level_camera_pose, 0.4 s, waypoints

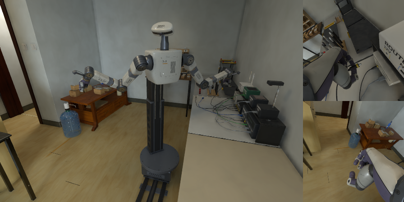R -620 433 1251, -28 94 -18, -54 0 84, 11, tips 17 28 106, 17 66 108, 7 43 74, -10 40 66, -21 39 59. L 893 534 1688, 20 98 -6, -26 0 -97, 0, tips 18 -36 106, 19 -56 109, 6 -45 62, -10 -43 55, -22 -42 50. Base. Camera 719, 0 39 92, 100 1 0
R345608563472594482446500584011t500500500i500500500m500500500r500500500l500500500 L723634672520598494474500403000t500500500i500500500m500500500r500500500l500500500 B500500500

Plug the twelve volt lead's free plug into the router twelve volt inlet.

R345608563472594482446500584012m500500499 L738634668519598493469500405000t505470475i508529471l501501501
